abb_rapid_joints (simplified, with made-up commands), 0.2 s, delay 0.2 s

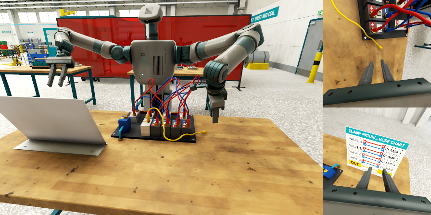R joints 23 109 -25 138 -112 37 47, 515 -428 1129, 73 16 -67, 21 -98 0, 40. L joints 112 43 -128 92 -64 93 133, 535 369 998, -44 14 -89, -90 -11 42, 28. Torso joints 730. Base. Camera 1287 225 1327, -93 -13 -36, -14 99 0
T_ROB_R: MoveAbsJ [23.2,109.2,-25.0,137.9,-112.3,36.6,46.7], v10, fine, tool0;
T_ROB_R: g_MoveTo 40.4;
T_ROB_L: MoveAbsJ [111.7,43.2,-127.8,92.1,-63.8,93.0,133.4], v10, fine, tool0;
T_ROB_L: g_MoveTo 28.0;
Set_torso [730.5];
Set_base [0.0,0.0,0.0];

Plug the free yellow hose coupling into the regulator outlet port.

T_ROB_R: MoveAbsJ [23.1,109.1,-24.8,137.8,-112.3,36.8,46.7], v10, fine, tool0;
T_ROB_L: MoveAbsJ [108.4,49.8,-130.2,104.1,-65.6,82.5,169.6], v300, fine, tool0;
Set_base [0.2,-0.2,0.0];
